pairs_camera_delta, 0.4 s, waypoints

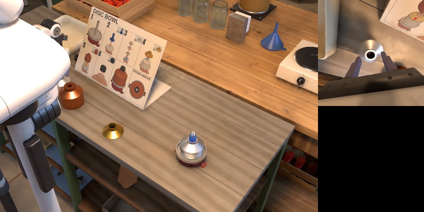R -438 -145 1670, -2 73 68, 100 7 -4, 58. Base. Camera 1087, 1 -73 -68

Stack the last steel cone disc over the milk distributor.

position x=+0 y=+9 z=+9 grip=-10 | base forward=+0 left=+0 turn_left=+0.0
